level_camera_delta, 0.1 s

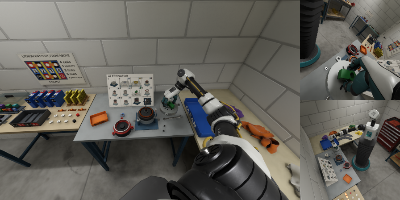R 135 531 546, 0 100 1, -96 0 -28, 33, tips 16 22 124, 24 71 126, 6 70 125, -10 42 56, -22 42 51. Base. Head -37 41. Camera 733, 0 66 75, 100 0 0

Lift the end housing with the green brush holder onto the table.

R527537475500480500485t503534488i498481495m499485494r500500500l500500500 B500500500
